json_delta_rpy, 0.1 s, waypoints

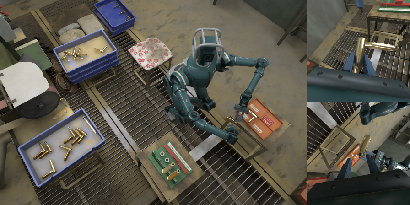R 537 -32 758, -38 62 -69, -83 10 54, 44. L 494 105 685, 49 -59 -64, -87 -35 -34, 27. Base. Camera 720 -884 2259, -40 26 -88, 51 86 2

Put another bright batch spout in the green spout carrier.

{"right": {"position": {"x": -11.2, "y": 32.6, "z": -20.1}, "rotation": {"roll": 1.5, "pitch": 0.7, "yaw": -1.4}}, "left": {"position": {"x": 0.6, "y": -31.9, "z": 11.7}, "rotation": {"roll": 0.3, "pitch": -2.1, "yaw": -5.5}, "grip": 0.00}, "base": {"forward": 0.7, "left": 0.7, "turn_left": 0.0}}
